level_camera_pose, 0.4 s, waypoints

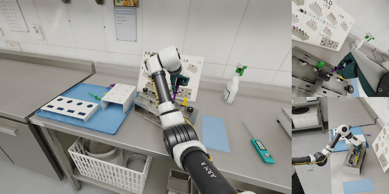R 160 362 629, 1 100 1, 70 -2 72, 0, tips 16 38 125, 16 56 126, 6 44 65, -10 42 57, -22 41 52. Base. Head -28 31. Camera 1446, 1 55 84, 100 -2 0
R540590407501600501570498572000t500500500i500500500m500500500r500500500l500500500 B500500500 E500500

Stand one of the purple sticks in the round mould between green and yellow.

R540600407500600502571498571000t500509497i501490497m500500499l501500500
